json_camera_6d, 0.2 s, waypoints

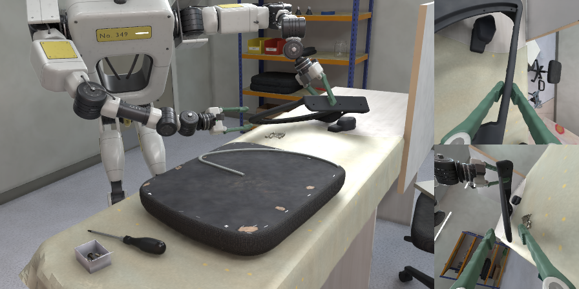R 115 -104 1680, 90 -10 42, 21 95 -22, 55. L 433 -158 1629, 58 81 10, 54 -29 -79, 13. Camera 580, -4 -94 -34
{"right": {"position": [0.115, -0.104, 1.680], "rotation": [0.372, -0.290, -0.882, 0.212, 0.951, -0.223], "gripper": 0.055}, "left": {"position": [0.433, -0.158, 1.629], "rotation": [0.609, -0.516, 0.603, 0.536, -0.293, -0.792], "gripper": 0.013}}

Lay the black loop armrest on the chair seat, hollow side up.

{"right": {"position": [0.138, -0.106, 1.691], "rotation": [0.370, -0.289, -0.883, 0.207, 0.952, -0.225], "gripper": 0.055}, "left": {"position": [0.432, -0.159, 1.629], "rotation": [0.608, -0.512, 0.607, 0.543, -0.289, -0.788], "gripper": 0.000}}
